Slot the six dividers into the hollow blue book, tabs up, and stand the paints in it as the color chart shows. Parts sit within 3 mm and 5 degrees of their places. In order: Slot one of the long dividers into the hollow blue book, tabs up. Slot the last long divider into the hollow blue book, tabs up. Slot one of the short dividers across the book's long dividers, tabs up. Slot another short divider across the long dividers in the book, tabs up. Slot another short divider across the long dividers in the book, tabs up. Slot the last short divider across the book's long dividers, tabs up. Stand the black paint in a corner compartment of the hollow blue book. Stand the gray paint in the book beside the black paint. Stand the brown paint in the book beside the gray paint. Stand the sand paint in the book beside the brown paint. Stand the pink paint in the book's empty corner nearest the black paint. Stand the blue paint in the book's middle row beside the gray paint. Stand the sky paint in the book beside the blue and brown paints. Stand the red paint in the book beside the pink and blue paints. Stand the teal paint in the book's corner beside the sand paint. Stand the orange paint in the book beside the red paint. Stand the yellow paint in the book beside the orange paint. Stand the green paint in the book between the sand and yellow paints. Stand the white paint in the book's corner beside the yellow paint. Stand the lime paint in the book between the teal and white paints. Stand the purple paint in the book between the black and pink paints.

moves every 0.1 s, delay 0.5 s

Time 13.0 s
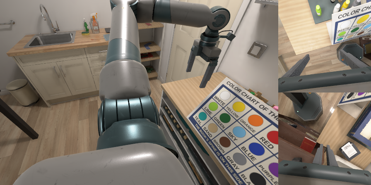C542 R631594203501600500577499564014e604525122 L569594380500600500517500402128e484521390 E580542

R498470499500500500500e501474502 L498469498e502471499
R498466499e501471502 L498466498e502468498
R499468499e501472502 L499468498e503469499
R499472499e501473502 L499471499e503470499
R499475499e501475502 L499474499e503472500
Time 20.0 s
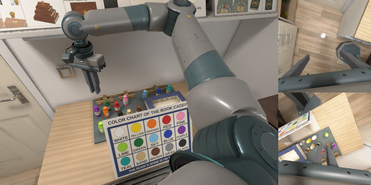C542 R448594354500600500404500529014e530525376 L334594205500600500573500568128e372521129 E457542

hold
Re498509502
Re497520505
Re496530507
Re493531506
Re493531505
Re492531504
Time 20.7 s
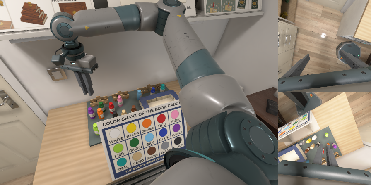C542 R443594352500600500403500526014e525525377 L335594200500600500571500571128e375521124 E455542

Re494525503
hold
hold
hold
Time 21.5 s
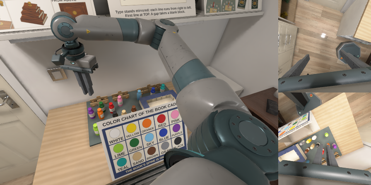C542 R443594352500600500403500526014e523541379 L335594200500600500571500571128e375521124 E455542

R535540513500513500500
R543544519500515500500
R547543521499515500500
R550541524499516500500
R551538527500516500500
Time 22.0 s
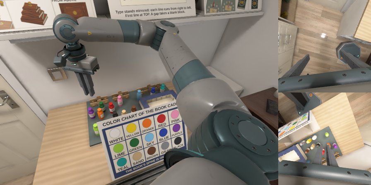C542 R445596353500600500404500528014e525543380 L335594200500600500571500571128e375521125 E455542

R551535530500516500500
R551532533500516500500
R551530535500516500500e552507489
R550528538501516500500
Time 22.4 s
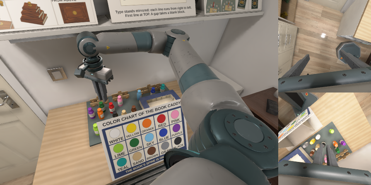C542 R457611358500600500410500543014e539551381 L335594200500600500571500571128e375521124 E455542

R549525541501516500500
R547522544500516500500
R546521547500516500500
R544520549500516500500
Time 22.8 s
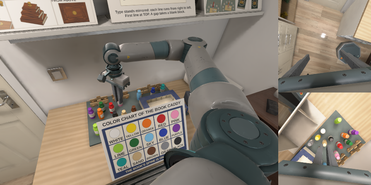C542 R474623368500600500419500559014e559558379 L335594200500600500571500571128e375522124 E455542

R541518552501516500500e522500490
R538516554501516500500
R536514556501516500500
R534513558501516500500
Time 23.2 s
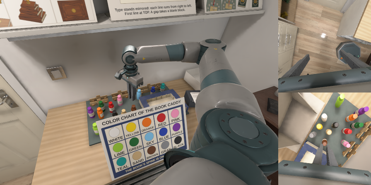C542 R491631382500600500432500574014e576558375 L335592200500600500571500571128e375520125 E455542

R530510560501514500500
R527508562501511500500
R524506562501507499500
R522505560
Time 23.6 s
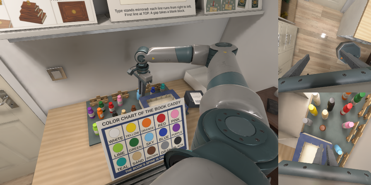C542 R504639399500600499447500585014e584560371 L335593200500600500571500571128e375521125 E455542

R517504550
R512502538
R507500522
R502499510
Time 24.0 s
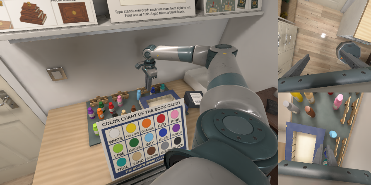C542 R515643420499600499463501593014e584561371 L335594200500600500571500571128e374521125 E455542

hold
hold
hold
hold
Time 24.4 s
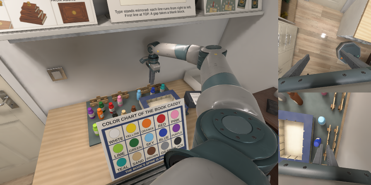C542 R522646438500600499466501594014e576563374 L335594200500600500571500571128e375521124 E455542

hold
R500498499
R499498498
hold
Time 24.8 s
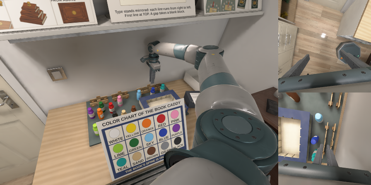C542 R523646441500600500466500594014e575564375 L335594200500600500571500571128e375521124 E455542

hold
hold
R500508500e495500501
R500519500
R500534500
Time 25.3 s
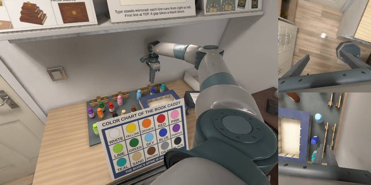C542 R522645441500600500466500594014e575564374 L335594200500600500571500571128e375521124 E455542

R500544499
R500547499
R500544499
R500534499
R501523499
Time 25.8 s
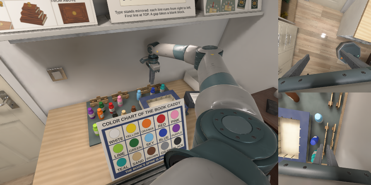C542 R522648441500600500466500594014e574564375 L335594200500600500571500571128e374522124 E455542

R501511499
hold
hold
R501499499500500501486
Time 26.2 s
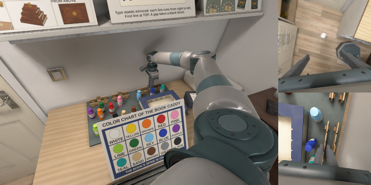C542 R522664441500600500466501594014e570571375 L335595200500600500571500571128e374522124 E455542

hold
hold
hold
R500498499
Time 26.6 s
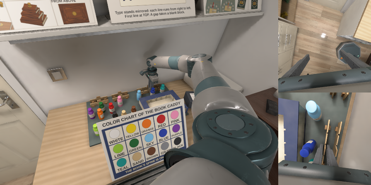C542 R522670441500600500466500594014e568573375 L335595200500600500571500571128e374522124 E455542

R500489499
R500477499
R501458500
R501445498
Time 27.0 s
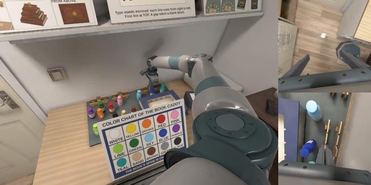C542 R522670441500600500466500594003e569573375 L335595200500600500571500571128e374522124 E455542

R505439490
R508443479
R515460463
R521478449
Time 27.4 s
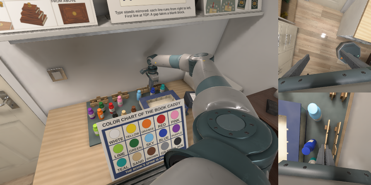C542 R522666441499600500466500594003e570572375 L335595200500600500571500571128e374522124 E455542

R525494440
R526503436
R526508435
R526511434
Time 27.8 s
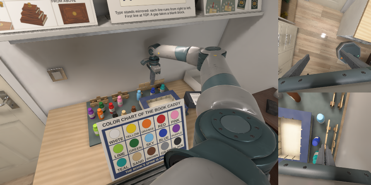C542 R524647437499600501466499594003e577565373 L335595200500600500571500571128e375522124 E455542

R525514436
R524517440
R518522456
R510524473
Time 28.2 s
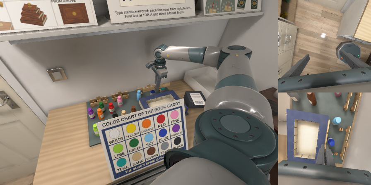C542 R531644418500600501466499594003e594560365 L335595200500600500571500571128e374522124 E455542

R504518489
R501510496
hold
hold
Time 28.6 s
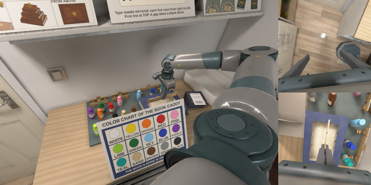C542 R540649397500600501466499594003e608557355 L335595200500600500571500571128e374522125 E455542

hold
hold
hold
R501501499501500498500
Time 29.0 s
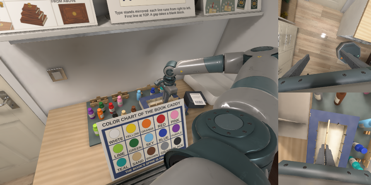C542 R541655393500600500466500594003e610556353 L334595200500600500571500571128e374521125 E455542

R502502499502500497500
R502502499
R502502500501500498500
R501502501500501499500
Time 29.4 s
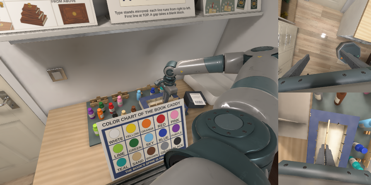C542 R541655393499600500466500594003e610556353 L334595200500600500571500571128e374522125 E455542

R500502501
R498501499
R498501498
R498501497500501501500
